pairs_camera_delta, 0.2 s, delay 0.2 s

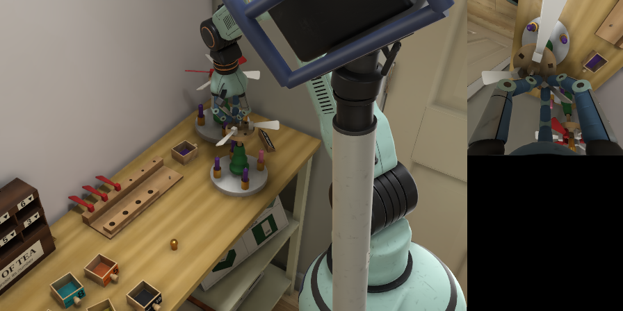R 1 -101 1406, 12 73 68, -73 -39 55, 12, tips 0 -14 145, 11 7 145, -13 9 147. Base. Camera 1815, 1 -76 -65

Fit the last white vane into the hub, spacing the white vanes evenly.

position x=+0 y=-2 z=-2 grip=+1 thumb thumb_x=+0 thumb_y=+0 thumb_z=+0 index index_x=+0 index_y=+0 index_z=+0 middle middle_x=+0 middle_y=+0 middle_z=+0 | base forward=+0 left=+0 turn_left=+0.0
